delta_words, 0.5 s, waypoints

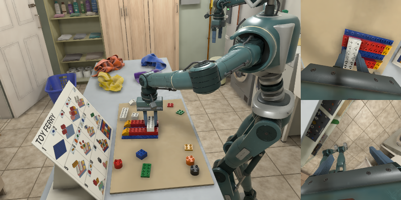R 404 394 1537, 0 100 0, 52 0 85, 110. L -30 593 902, 0 100 0, -100 0 4, 31. Base. Camera 644, -3 47 88, 100 5 0

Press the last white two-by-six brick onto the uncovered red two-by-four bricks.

R right 0 L up 1 open 14 B500500500
